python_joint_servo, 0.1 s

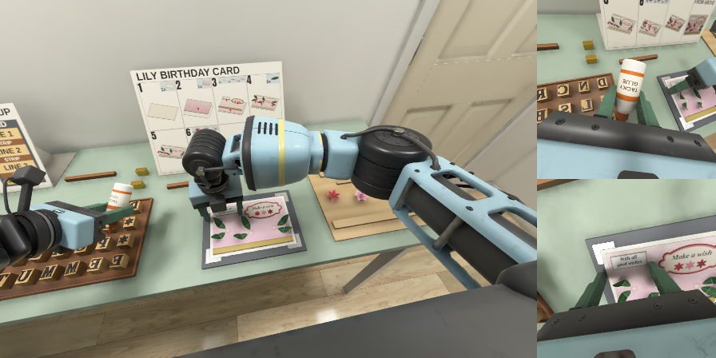R joints 108 4 -90 82 -101 86 -105, 493 53 21, 2 2 -100, 6 -100 -2, 75. L joints 96 78 -79 136 46 -47 47, 487 261 110, 67 -33 -66, -43 -90 1, 33. Torso joints 385. Base. Head -10 49. Camera 199 -14 478, 64 -12 -76, -18 -98 0
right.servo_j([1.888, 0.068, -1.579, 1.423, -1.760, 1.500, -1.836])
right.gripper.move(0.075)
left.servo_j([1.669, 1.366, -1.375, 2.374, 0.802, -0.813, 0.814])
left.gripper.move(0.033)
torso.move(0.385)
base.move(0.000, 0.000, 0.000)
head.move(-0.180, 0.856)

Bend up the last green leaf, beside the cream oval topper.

right.servo_j([1.883, 0.071, -1.583, 1.427, -1.765, 1.495, -1.834])
left.servo_j([1.669, 1.366, -1.374, 2.375, 0.802, -0.813, 0.814])
left.gripper.move(0.023)
head.move(-0.178, 0.857)
